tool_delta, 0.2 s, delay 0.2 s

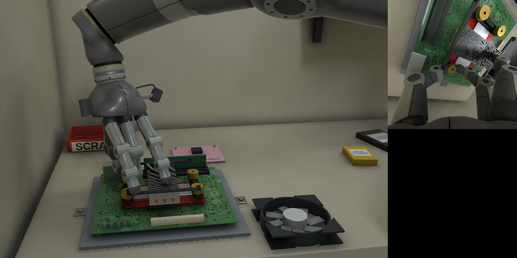R -126 338 692, 16 96 -24, 53 -28 -80, 15, tips 0 -21 174, 30 95 176, 0 17 178, -30 96 176. Base. Camera 398, 0 34 94, 100 0 0

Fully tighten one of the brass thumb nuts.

R499500500499509470503t500498500i500501500m500502500r500501500 B500500500
